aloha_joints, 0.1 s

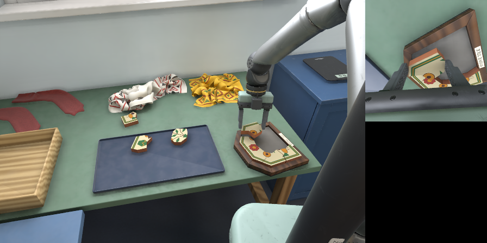R joints 6 40 25 105 -15 53 27, 476 121 63, -26 0 -97, -1 -100 0, 70. Torso joints 455. Base. Camera -227 289 650, 77 9 -63, 9 -100 -3
[0.097, 0.704, 0.438, 1.839, -0.255, 0.923, 0.470, 0.64, 0.455, 0.000, 0.000, 0.000]

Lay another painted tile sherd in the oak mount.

[0.097, 0.709, 0.433, 1.840, -0.260, 0.917, 0.467, 0.54, 0.455, 0.000, 0.000, 0.000]
